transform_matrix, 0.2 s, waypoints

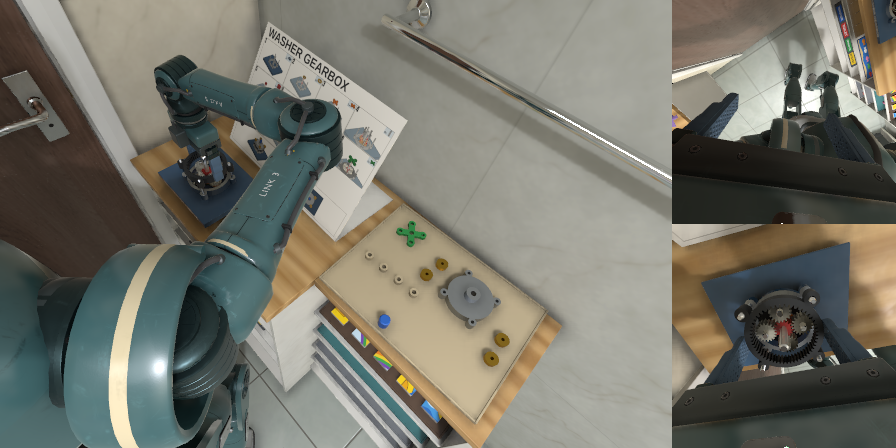R 520 -108 78, 0 0 -100, -73 -68 0, 93. L 240 243 453, 0 0 -100, 0 -100 0, 110. Base. Camera -56 -344 679, 57 -7 -82, -2 -100 8
right matrix: 0.678 -0.735 0.003 0.520 -0.735 -0.678 -0.001 -0.108 0.003 -0.002 -1.000 0.078; gripper: 0.093
left matrix: 1.000 0.001 0.000 0.240 0.001 -1.000 0.000 0.243 0.000 0.000 -1.000 0.453; gripper: 0.110
base: 0.000 0.000 0.000

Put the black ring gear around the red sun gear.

right matrix: 0.678 -0.735 0.004 0.520 -0.735 -0.678 -0.004 -0.108 0.005 0.000 -1.000 0.059; gripper: 0.082
left matrix: 1.000 0.001 0.000 0.241 0.001 -1.000 0.000 0.243 0.000 0.000 -1.000 0.453
